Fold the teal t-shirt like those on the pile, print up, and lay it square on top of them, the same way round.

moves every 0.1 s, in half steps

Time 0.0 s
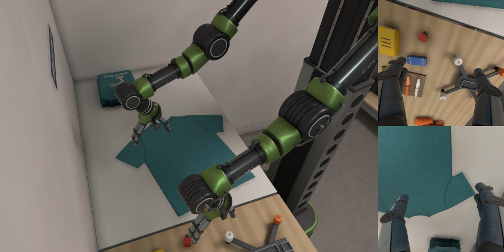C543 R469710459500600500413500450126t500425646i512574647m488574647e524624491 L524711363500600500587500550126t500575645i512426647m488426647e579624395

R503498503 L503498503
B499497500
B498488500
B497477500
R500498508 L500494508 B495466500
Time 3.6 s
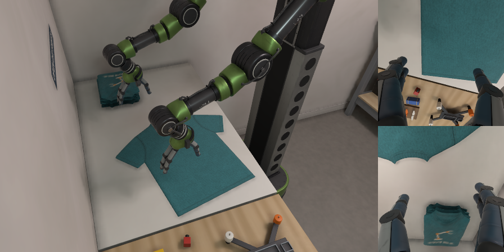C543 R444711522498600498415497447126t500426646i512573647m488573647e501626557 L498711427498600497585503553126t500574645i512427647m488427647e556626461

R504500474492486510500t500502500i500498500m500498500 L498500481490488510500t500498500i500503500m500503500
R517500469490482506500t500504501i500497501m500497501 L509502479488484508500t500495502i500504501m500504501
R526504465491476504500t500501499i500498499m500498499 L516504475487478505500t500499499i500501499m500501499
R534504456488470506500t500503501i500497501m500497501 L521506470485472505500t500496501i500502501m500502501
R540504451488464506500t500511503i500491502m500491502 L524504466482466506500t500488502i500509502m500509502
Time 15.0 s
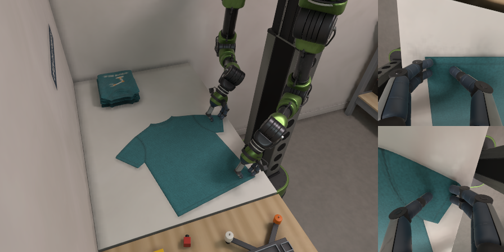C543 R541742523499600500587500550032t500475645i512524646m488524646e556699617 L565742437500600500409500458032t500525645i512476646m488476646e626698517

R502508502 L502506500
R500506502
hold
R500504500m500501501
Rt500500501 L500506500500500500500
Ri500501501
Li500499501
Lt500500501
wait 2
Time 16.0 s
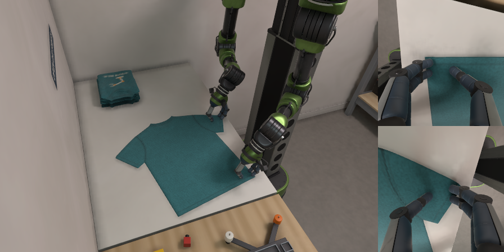C543 R541742523499600500587501550031t500475646i512524647m488524647e556698617 L565742437500600499409499458031t500525646i512476647m488476647e626698518

Rm500501501 Lm500499501
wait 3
Rt500502499i500499500m500499500 Lt500499500m500501500
Rt500505498i500497499m500497499 L500506500t500495499i500503499m500504499
R498504500t500509497i500494498m500494498 L498504500t500491497i500507498m500507498
R496504499t500514495i500489497m500489497 Lt500485495i500512497m500512497
R495504497t500519492i500485495m500485495 L497504497t500480492i500516495m500516495
Rt500519492i500484495m500484495 L497502497t500483492i500514495m500514495
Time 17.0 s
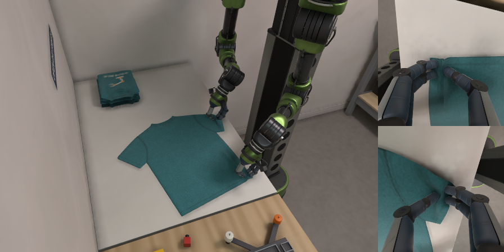C543 R540743522500600500587500550006t500490640i512513643m488513643e556699616 L565743437500600500409500458005t500510641i512487643m488488644e626698517

R497502497t500512495 L497502497t500490496i500509497m500509497
R496502499t500505500i500494499m500494500 L496502499t500496500i500505500m500505499
R496504499t500503501i500495500m500496500 L496502499t500497500i500504500
R496506499t500502501i500496500m500497500 L496504499
R497508497 L495504497t500495499i500505499m500506499
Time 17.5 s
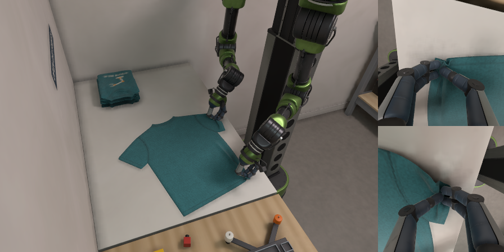C543 R539743522499600500587501550000t500496640i512509644m488508643e557699616 L564743436500600500409500458000t500506640i512491644m488490644e625699516

R497508497t500501501m500498500
R496506499t500502500m500497500 L494506499t500492497i500508497m500509497
R494506499t500504499i500494499m500495499 L494506499t500489495i500510496m500511496
R494506499500500500500t500507497i500492498m500493498 Lt500487493i500512495m500514494
R494506499t500511495i500489496m500490496 L494506499t500485492i500514494m500515494
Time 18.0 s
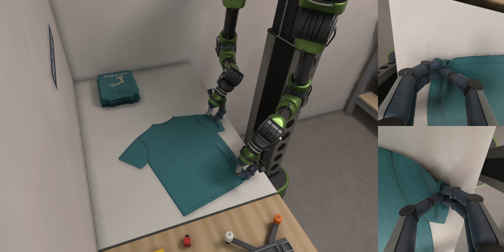C543 R539743521499600500587501550000t500495641i512508644m488507644e557699615 L563743436500600500409500457000t500505641i512491644m488491644e625699515

R494506499t500514493i500487495m500488495 Lt500483491i500516493m500517493
R494506499t500519488i500482491m500484492 L494506499t500482489i500517492m500518492
R494506499t500520488m500483492 Lt500481489i500518492
Ri500481491 L497506497m500518491
R498504500
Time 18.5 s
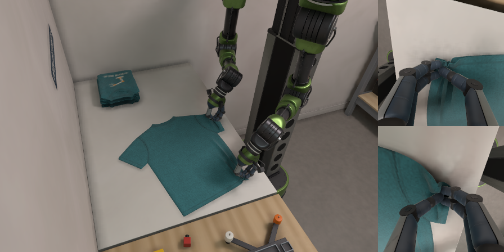C543 R538743521500600500587501550000t500496641i512507644m488505644e557699615 L562743436500600500409500458000t500504641i512493644m488493644e625699515

Li500518491
R498506500 L500504500t500481488
hold
L500506500
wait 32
R500502500500500498500 L500504500
R500496500 L500502500502500498500
R500488500503500497500 L500498500503500497500
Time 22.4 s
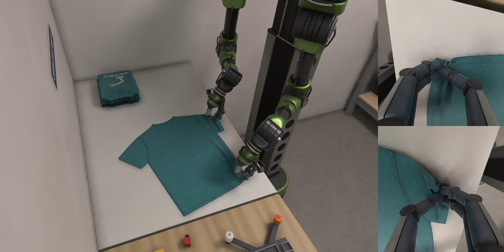C543 R538743521500600500587500550000t500496641i512507644m488505644e558699615 L562743436500600500409500458000t500504641i512493644m488493644e625699514

R498478498503500495500 L500494500503500495500
R495466497506500493500t500520488m500483492 L500490500504500493500t500481489
R493456494506500491500 L498486498506500491500
R488450491507498489500m500483491 L497482497507500489500
R484446490507498487500i500481490 L495478497507500487500m500518491
